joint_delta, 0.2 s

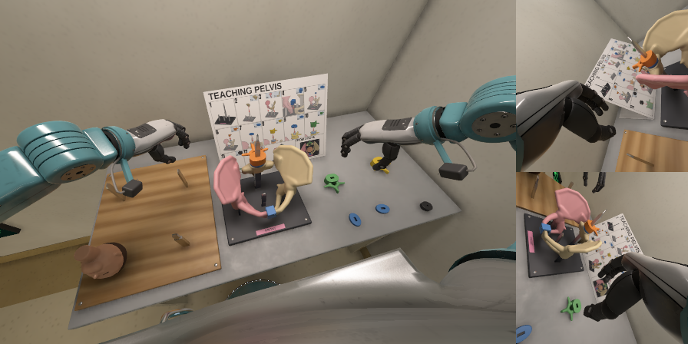R joints 130 106 -121 141 78 -60 -1, 355 -340 222, 8 -10 -99, 80 60 1, 61, tips 15 9 125, 24 85 125, 6 85 126. L joints 67 49 -65 125 42 -56 29, 499 100 220, 31 -11 -95, -66 69 -29, 32, tips 15 -23 125, 23 -70 126, 7 -70 125. Torso joints 294. Base. Head -15 55. Camera 143 -19 576, 55 -15 -82, -26 -97 0

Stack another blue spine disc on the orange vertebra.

R479557518473608491300501t500499500i500500500m500500500 L500500500500499499500499t500500500i500500500m500499500 B500500500
